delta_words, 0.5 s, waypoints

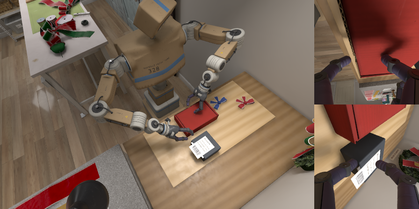R 75 836 287, 79 61 -4, 60 -77 23, 32, tips 0 -25 146, 0 24 147. L 118 863 482, -40 86 -32, 50 -9 -86, 54, tips 0 34 145, 0 -36 147. Base. Camera 1827, -10 85 52, 99 12 0

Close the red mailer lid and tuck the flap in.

R left 15 down 20 near 82 tipnear 6 cw 7 tipright 13 close 1t500500500i500500500 L right 11 up 26 tipaway 1 ccw 1 open 2t500502501i500500500 B500500500
